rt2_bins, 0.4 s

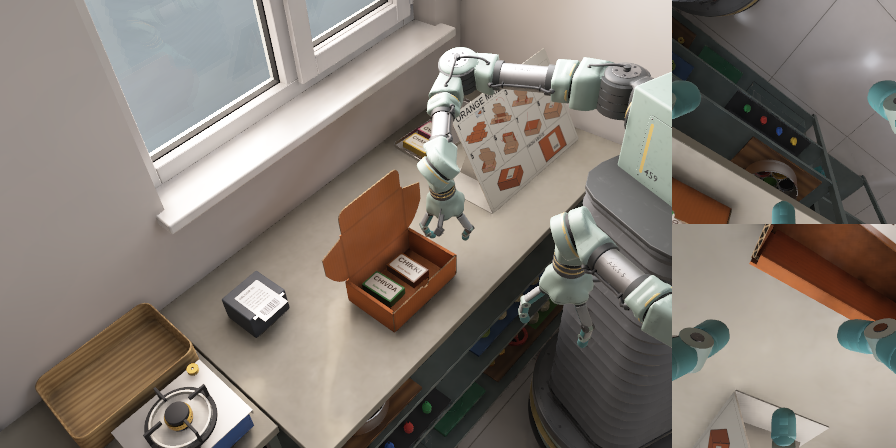R 412 -326 118, -19 -11 -98, 34 -94 4, 75, tips 0 -46 146, 40 23 147, -39 22 146. L 414 84 223, 0 0 -100, -1 100 0, 113, tips 0 65 147, 56 -32 146, -56 -32 146. Base. Camera 1010 659 1291, -21 -68 -70, -90 41 -13

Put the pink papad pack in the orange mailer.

0 83 76 120 117 144 125 119 128 128 128 128 128 128 128 128 128 128 128 128 128 128 128 52 128 128 128 128 128 128 128 128 128 128 128 128
